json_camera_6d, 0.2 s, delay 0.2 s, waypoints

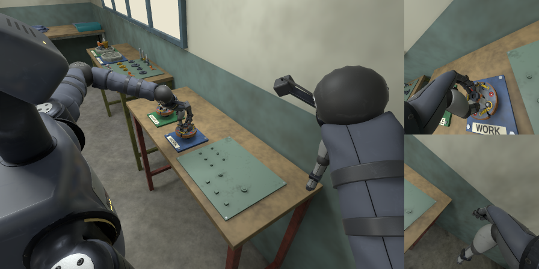R 248 72 432, 0 81 59, 83 -33 45, 96, tips 15 -12 123, 21 106 124, 4 106 125, -13 107 122, -28 104 102. L -81 -51 1057, 1 79 61, -55 52 -66, 30, tips 15 -24 125, 24 -70 126, 6 -69 125, -10 -41 65, -21 -39 60. Base. Camera 672, 0 -80 -60
{"right": {"position": [0.248, 0.072, 0.432], "rotation": [-0.560, -0.491, 0.668, 0.828, -0.333, 0.451], "gripper": 0.096, "thumb": [0.015, -0.012, 0.123], "index": [0.021, 0.106, 0.124], "middle": [0.004, 0.106, 0.125], "ring": [-0.013, 0.107, 0.122], "little": [-0.028, 0.104, 0.102]}, "left": {"position": [-0.081, -0.051, 1.057], "rotation": [0.837, 0.324, -0.441, -0.547, 0.516, -0.660], "gripper": 0.030, "thumb": [0.015, -0.024, 0.125], "index": [0.024, -0.070, 0.126], "middle": [0.006, -0.069, 0.125], "ring": [-0.010, -0.041, 0.065], "little": [-0.021, -0.039, 0.060]}, "base": [0.000, 0.000, 0.000]}

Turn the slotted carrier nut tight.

{"right": {"position": [0.249, 0.072, 0.432], "rotation": [-0.564, -0.490, 0.665, 0.826, -0.334, 0.454], "gripper": 0.096, "thumb": [0.015, -0.012, 0.123], "index": [0.021, 0.106, 0.124], "middle": [0.004, 0.106, 0.125], "ring": [-0.013, 0.107, 0.122], "little": [-0.028, 0.104, 0.102]}, "left": {"position": [-0.080, -0.051, 1.057], "rotation": [0.959, -0.173, 0.223, 0.282, 0.593, -0.754], "gripper": 0.030, "thumb": [0.015, -0.024, 0.125], "index": [0.024, -0.069, 0.125], "middle": [0.006, -0.069, 0.125], "ring": [-0.010, -0.041, 0.065], "little": [-0.021, -0.039, 0.059]}, "base": [0.000, 0.000, 0.000]}
